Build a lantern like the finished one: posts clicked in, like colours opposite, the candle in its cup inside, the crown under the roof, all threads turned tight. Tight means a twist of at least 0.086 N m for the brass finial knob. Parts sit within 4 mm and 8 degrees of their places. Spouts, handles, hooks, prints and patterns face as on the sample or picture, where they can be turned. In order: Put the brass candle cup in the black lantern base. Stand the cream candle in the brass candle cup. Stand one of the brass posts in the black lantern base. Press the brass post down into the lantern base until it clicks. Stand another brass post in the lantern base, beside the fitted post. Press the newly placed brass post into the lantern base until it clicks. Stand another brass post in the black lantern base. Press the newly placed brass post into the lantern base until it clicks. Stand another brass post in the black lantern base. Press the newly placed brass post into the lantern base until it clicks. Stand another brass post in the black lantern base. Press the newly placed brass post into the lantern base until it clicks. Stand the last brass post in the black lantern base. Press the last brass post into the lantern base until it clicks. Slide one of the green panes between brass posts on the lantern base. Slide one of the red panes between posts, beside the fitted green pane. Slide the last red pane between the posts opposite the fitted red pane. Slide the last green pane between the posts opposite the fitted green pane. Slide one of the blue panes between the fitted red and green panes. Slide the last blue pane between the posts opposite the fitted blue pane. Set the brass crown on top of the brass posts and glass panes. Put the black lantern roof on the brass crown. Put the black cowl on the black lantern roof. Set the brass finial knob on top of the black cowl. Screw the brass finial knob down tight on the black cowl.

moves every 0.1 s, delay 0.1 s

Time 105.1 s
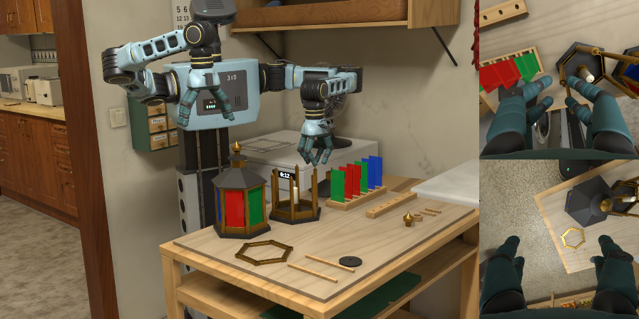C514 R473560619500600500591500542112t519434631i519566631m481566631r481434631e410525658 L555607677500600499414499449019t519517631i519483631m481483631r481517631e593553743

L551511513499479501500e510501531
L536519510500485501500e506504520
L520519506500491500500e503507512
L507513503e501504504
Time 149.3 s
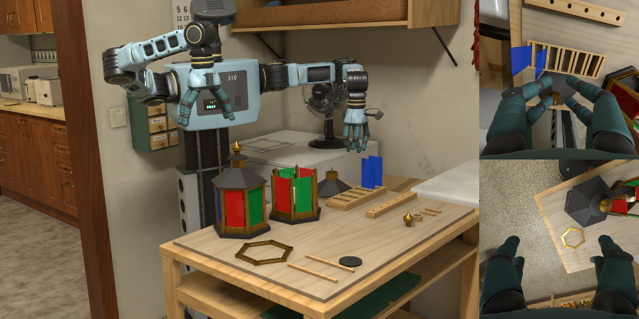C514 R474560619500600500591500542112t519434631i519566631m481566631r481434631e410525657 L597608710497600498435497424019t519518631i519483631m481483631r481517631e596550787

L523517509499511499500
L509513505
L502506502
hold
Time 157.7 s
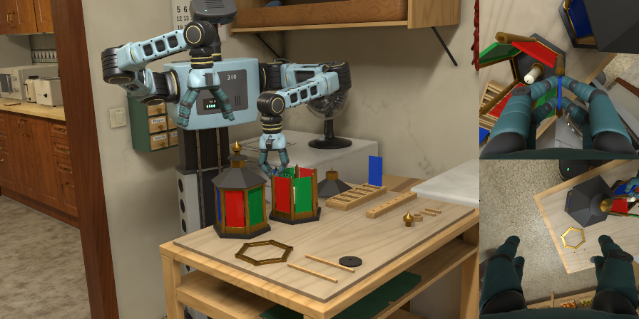C514 R473560619500600500591500542112t519434631i519566631m481566631r481434631e410525657 L521617673501600500402501521000t519508630i519494630m481493630r481508630e578548721

Lt500490496
hold
L500500502
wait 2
Lt500494498i500510495m500511495r500490496
L500499501t500499499i500502499m500502499r500498499
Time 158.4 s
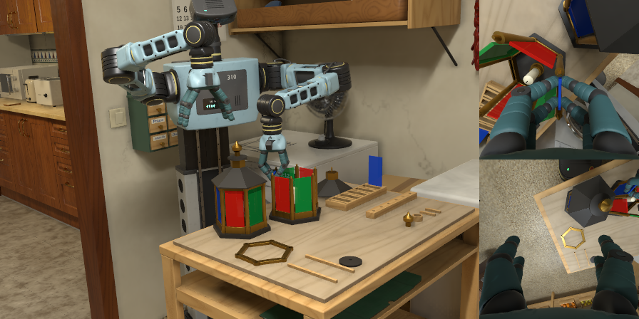C514 R473560619500600500591500542112t519434631i519566631m481566631r481434631e410525657 L520617673501600500402501521000t519509630i519493630m481493630r481508630e578548721

Lt500502500i500498500m500498500r500502500
L500497501t500504500i500496500m500496500r500504500
L500491501t500507500i500492500m500492500r500507500
L500481501t500507500i500491500m500492500r500507500
L501463501t500504500i500494500
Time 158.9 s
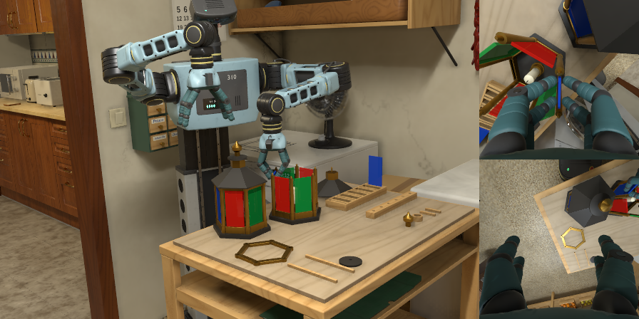C514 R473560619500600500591500542112t519434631i519566631m481566631r481434631e410525657 L520616673501600500402501521010t519514630i519488631m481487630r481514630e578548721

L501446501t500501501
L500432502t500500501
L499424502
L499423502
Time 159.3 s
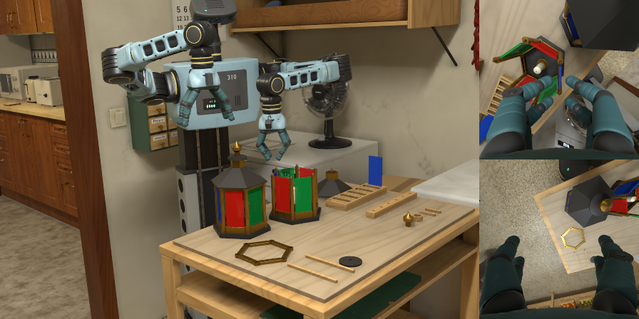C514 R473560619500600500591500542112t519434631i519566631m481566631r481434631e410525657 L521595673501600500402501521017t519517631i519483631m481483631r481517631e579539722

L499428501r500500501
L500443501e492474502
L500460501
L500477502
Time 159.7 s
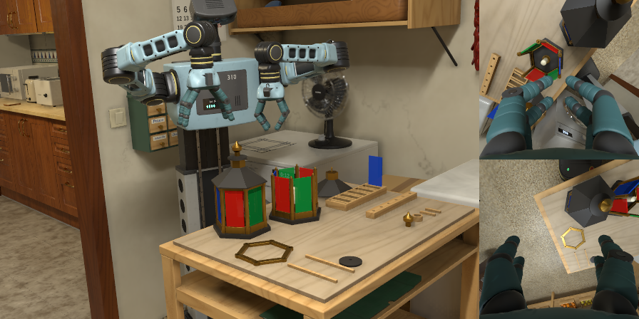C514 R473560619500600500591500542112t519434631i519566631m481566631r481434631e410525657 L521574673501600500402501521017t519517631i519483631m481483631r481518631e577530723

hold
hold
hold
hold
L500500501 B501497499
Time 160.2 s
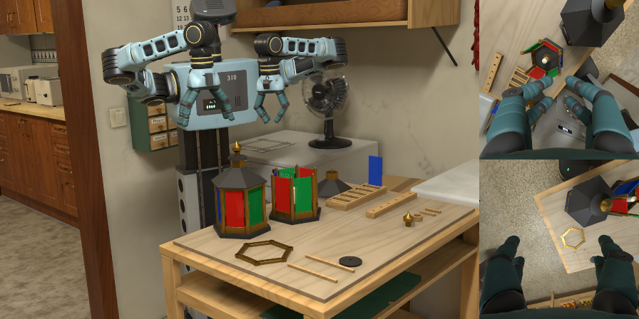C514 R473560619500600500591500542112t519434631i519566631m481566631r481434631e410525657 L521572673501600500402501521017t519517631i519483631m481483631r481517631e576529723

B505487495
B511473490
B516460486
B520450482
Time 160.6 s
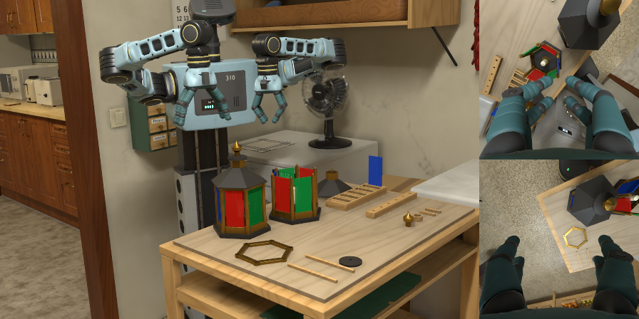C514 R469559616499600499591501540112t519434631i519566631m481566631r481434631e405525654 L517572670500600499403500522017t519517631i519483631m481483631r481517631e572529718

B522445480
B522445480
B520449482
B517457485
